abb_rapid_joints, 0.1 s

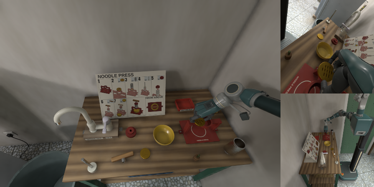R joints 68 73 -92 86 125 -65 -97, 438 -338 952, 0 0 -100, -6 100 0, 33, tips 14 14 112, 15 78 112, 7 45 63, -10 42 56, -22 42 51. Torso joints 823. Base. Camera 132 -12 1542, 66 -5 -75, -7 -100 0
MoveAbsJ [68.0,73.3,-92.1,85.7,125.3,-65.5,-97.1], vmax, fine, tool0;
g_MoveTo 32.7;
Set_thumb [14.4,13.7,111.8];
Set_index [15.3,78.1,112.4];
Set_middle [6.8,44.7,62.7];
Set_ring [-10.4,42.4,56.1];
Set_little [-22.1,42.0,51.1];
Set_torso [822.8];
Set_base [0.0,0.0,0.0];

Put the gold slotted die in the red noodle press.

MoveAbsJ [66.4,71.9,-90.9,77.4,127.1,-69.5,-103.3], vmax, fine, tool0;
g_MoveTo 17.8;
Set_thumb [15.3,25.7,109.8];
Set_index [16.9,67.2,109.7];
Set_middle [6.9,44.7,62.6];
Set_ring [-10.6,42.6,55.8];
Set_little [-21.7,42.0,51.2];
Set_base [-0.1,-0.1,0.0];
